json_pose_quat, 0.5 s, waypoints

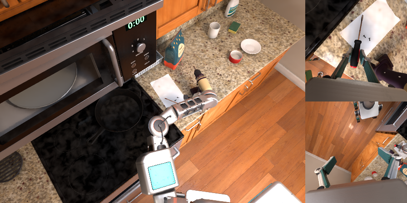R 453 -288 530, 0 0 -100, 0 100 0, 144. L 683 232 48, 25 36 -90, 94 -31 14, 27. Camera 58 347 1276, 46 7 -89, 13 -99 -1
{"right": {"position": [0.453, -0.288, 0.530], "rotation": [0.001, 0.000, 1.000, 0.000], "gripper": 0.144}, "left": {"position": [0.683, 0.232, 0.048], "rotation": [0.071, -0.782, -0.581, -0.214], "gripper": 0.027}}

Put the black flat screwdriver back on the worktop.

{"right": {"position": [0.453, -0.289, 0.530]}, "left": {"position": [0.686, 0.234, 0.024], "gripper": 0.044}}
